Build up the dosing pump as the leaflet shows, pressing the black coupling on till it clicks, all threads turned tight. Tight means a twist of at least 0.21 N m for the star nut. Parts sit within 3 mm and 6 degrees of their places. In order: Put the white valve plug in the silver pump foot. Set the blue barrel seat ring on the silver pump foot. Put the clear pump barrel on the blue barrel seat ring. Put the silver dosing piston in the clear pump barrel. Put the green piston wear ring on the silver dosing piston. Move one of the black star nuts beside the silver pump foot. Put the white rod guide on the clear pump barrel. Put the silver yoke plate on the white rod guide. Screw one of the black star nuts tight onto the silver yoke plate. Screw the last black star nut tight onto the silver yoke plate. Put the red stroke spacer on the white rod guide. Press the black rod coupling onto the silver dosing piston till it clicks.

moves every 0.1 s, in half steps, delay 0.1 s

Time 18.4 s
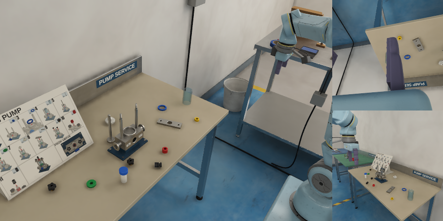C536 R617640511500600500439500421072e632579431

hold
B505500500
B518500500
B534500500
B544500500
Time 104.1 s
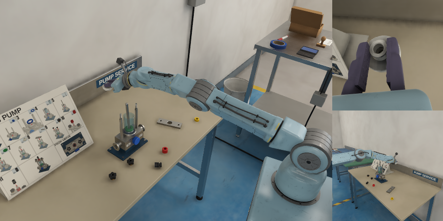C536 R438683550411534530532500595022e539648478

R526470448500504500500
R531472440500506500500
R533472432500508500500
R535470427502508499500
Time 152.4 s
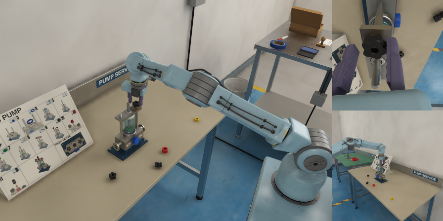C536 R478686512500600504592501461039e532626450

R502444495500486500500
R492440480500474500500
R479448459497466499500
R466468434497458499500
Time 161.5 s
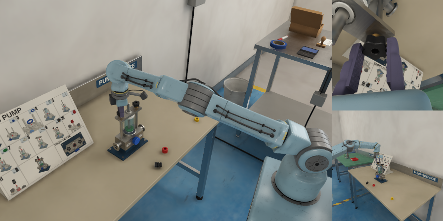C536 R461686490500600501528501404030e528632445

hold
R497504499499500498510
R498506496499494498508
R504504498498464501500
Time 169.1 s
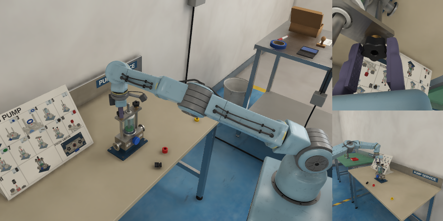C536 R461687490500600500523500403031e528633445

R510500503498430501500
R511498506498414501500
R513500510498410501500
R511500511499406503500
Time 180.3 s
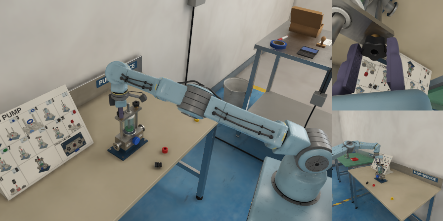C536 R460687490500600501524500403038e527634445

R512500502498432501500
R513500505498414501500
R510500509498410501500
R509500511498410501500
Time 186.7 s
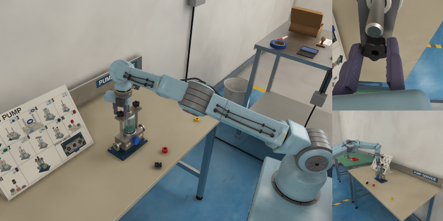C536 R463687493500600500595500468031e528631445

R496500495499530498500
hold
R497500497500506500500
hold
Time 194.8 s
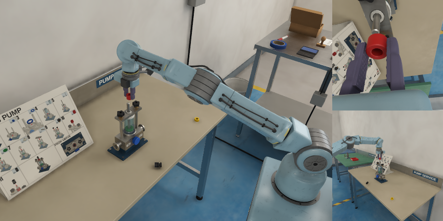C536 R470671501501600500579499439024e533623451

hold
hold
R501502502
R500508500
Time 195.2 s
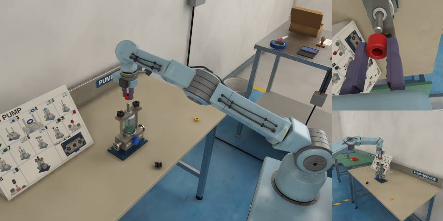C536 R469671501500600500579500439024e533624452

R500516500
R498522501
R499524503503500501500
R500524500
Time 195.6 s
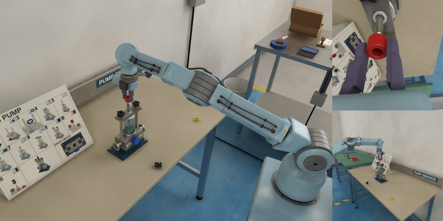C536 R469675502500600500579500439024e532625451

R499518498
R500512500
R501508502
hold
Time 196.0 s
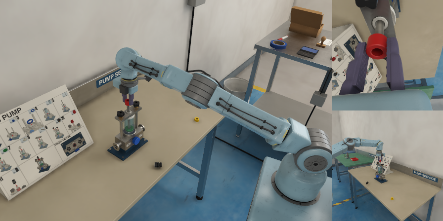C536 R469679502500600501579501439024e531626449

hold
R500500500
hold
R500502500
R500510500
R500520500
R500532500
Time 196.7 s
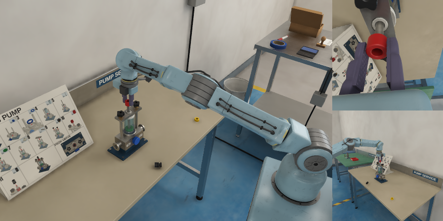C536 R469680502500600501579501439024e531627449

R500538500
R500532500
R499520498
R500512500
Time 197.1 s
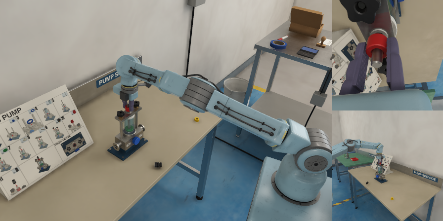C536 R469687502500600501579501439024e530630448

R500508500498500501510
hold
R502502499
hold
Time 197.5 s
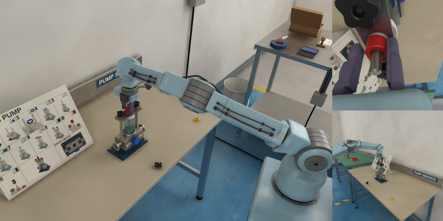C536 R469688502500600500579500439034e529630448

hold
hold
R500492500
R501480497
R505456496
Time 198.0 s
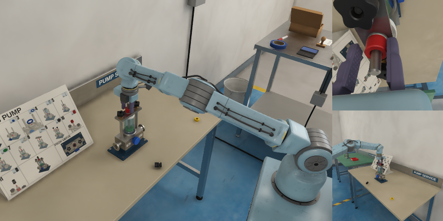C536 R469688501500600500579500439034e529630448

R510436492500504500500
R520432481499512503500
R532444467498520505500
R541484457496526506500
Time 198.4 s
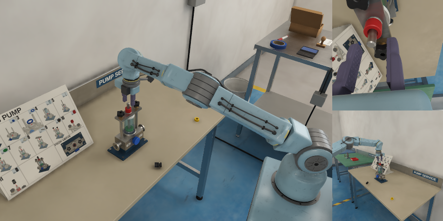C536 R471677499499600500577501436034e532622445

R545528456495530509500
R543564458495532509500
R542582459497534508503
R540594460497534508500
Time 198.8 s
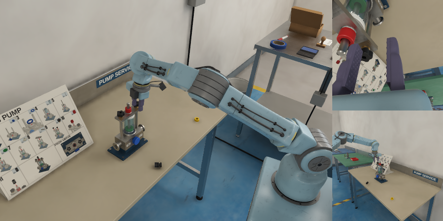C536 R481680490492600497561503421034e534612430

R541596462495534509500
R541594464495532509500e489520461
R541594462495532509500e487526464
R540594460495534509500
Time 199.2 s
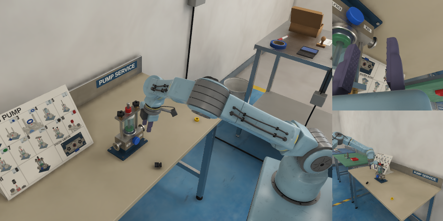C536 R490701482484599496539503408037e532615420

R541592462495534509500
R536586468497530508500
R533582469497526508500e487534488
R525562477498520505500
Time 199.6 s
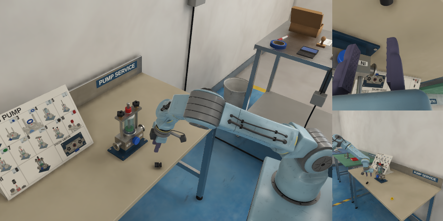C536 R498721474477597498515501401037e529621416

R514538488499512503500
R505516496
R502504499
hold
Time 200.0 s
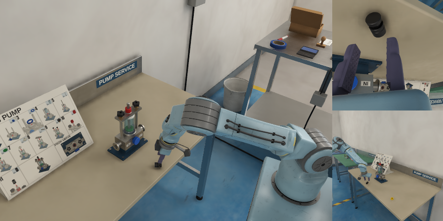C536 R502730471474597499505500400037e528626415

hold
R498508501
R496520502
R494530502
R494536502
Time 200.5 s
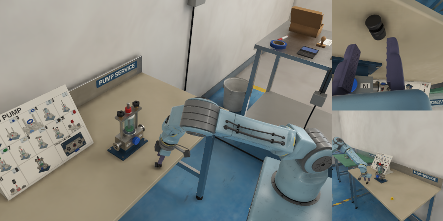C536 R501732471474597499505500400037e527627415

R494536502
R496528502
R498518501
R499508503500500500474
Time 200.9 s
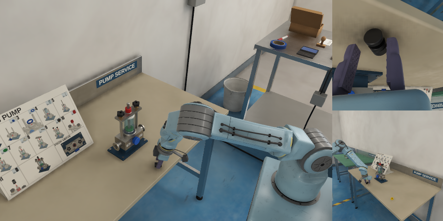C536 R500739471474597499505500400037e525633417

R499502503
R499500503e498506496
hold
hold
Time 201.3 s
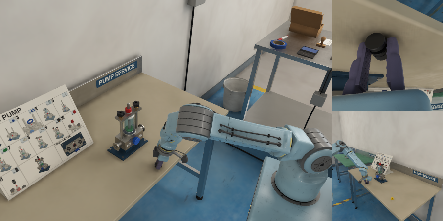C536 R500740472474597499505500400021e525634417

hold
hold
hold
R501490497
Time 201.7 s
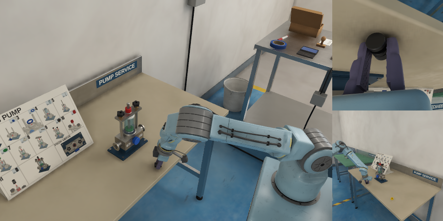C536 R500741472474597499505500400020e525634417

R502478495
R501462497502500499500
R499450503505496496500
R493444509511490491500e510476472
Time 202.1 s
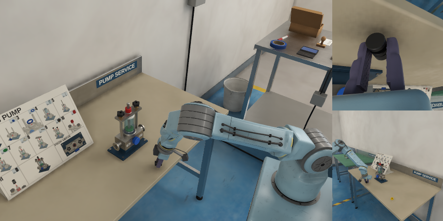C536 R500736471474597499505500400020e526630416

R489442515517482484500e507488460
R485444521526476479500
R482446529531472474500
R480444530532468472500
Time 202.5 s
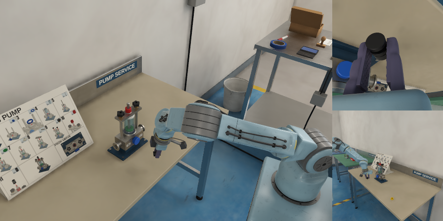C536 R498724475484598509518512402020e528627408

R482446529532468472500
R480444530534468471500
R479446528532470474500
R478444531532468474500
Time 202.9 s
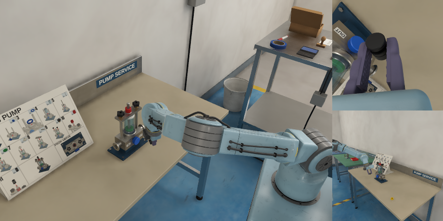C536 R494711481500595531544528415020e528632399

R480442530532468472500
R480444530532470472500
R478442531534470473500
R478442531534468473500
